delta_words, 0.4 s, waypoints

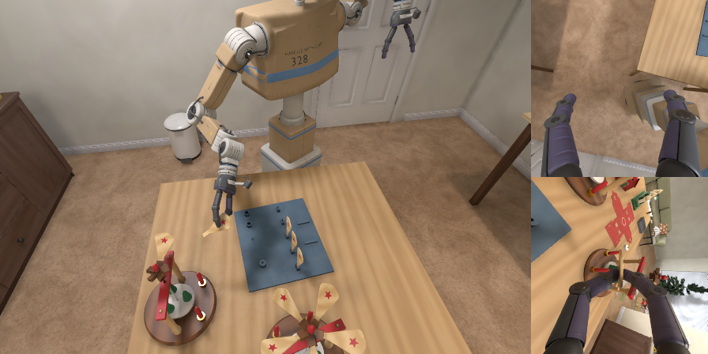R -160 692 487, -13 49 -86, -35 -83 -43, 0, tips 0 -7 145, 0 7 146. L 525 461 1143, 11 94 -33, -91 -3 -40, 126, tips 0 75 146, 0 -74 147. Base. Camera 920, -2 71 70, 100 3 0

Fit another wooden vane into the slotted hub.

R left 48 up 28 near 113 tipnear 2 ccw 8 tipleft 21t500514492i500477488 L left 1 B500500500
